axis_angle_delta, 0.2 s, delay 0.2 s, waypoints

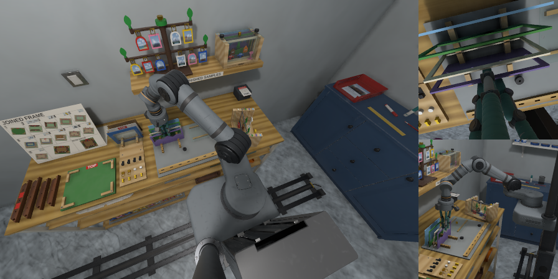R 584 232 127, 0 0 -100, 50 -87 0, 21. Camera 5 145 863, 51 -18 -84, -34 -94 0

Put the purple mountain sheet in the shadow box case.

position: 0.2 0.0 -0.6; rotation: -0.39 -0.32 -0.86 0.6
